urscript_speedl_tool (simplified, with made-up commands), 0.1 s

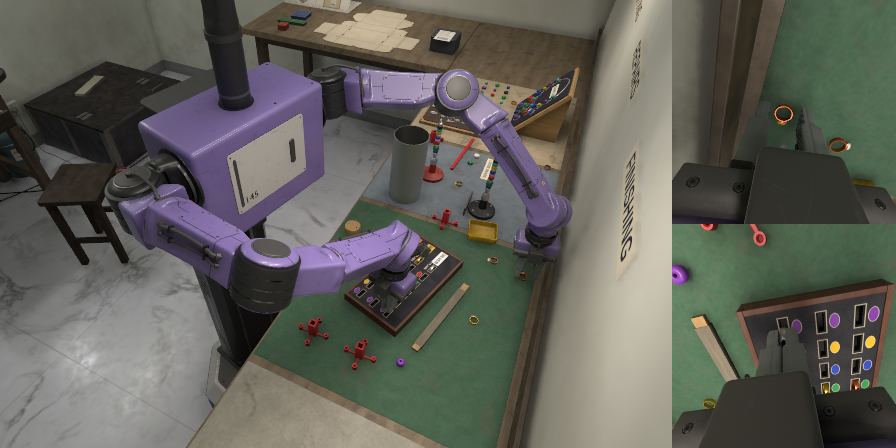R 117 870 609, 0 100 0, -73 0 68, 5. L 479 891 721, 5 100 -2, -94 5 34, 30. Base. Camera 930, -1 70 71, 100 1 0

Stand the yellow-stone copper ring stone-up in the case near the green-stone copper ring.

right: speedl(in_tool([-0.001, -0.002, 0.049, 0.00, 0.00, 0.00]), a=5)
right: rq_move(254)
left: speedl(in_tool([0.001, 0.001, 0.062, 0.00, 0.00, 0.00]), a=5)
left: rq_move(175)
set_base([0.000, 0.000, 0.00])
